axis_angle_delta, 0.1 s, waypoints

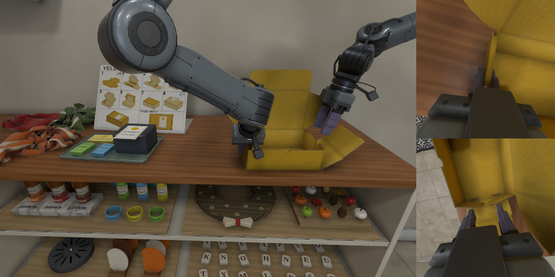R 232 -119 115, 0 25 -97, 100 0 0, 50. L 230 127 31, 56 2 -83, 3 -100 0, 13. Base. Camera -456 219 383, 91 4 -41, 4 -100 -1

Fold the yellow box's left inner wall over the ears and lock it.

right position: 0.0 0.1 -0.3; rotation: -0.46 0.01 0.89 0.7
left position: 0.0 0.2 -1.0; rotation: 0.53 0.26 0.81 0.6; gripper: 0.7
base: 0.0 0.0 0.0
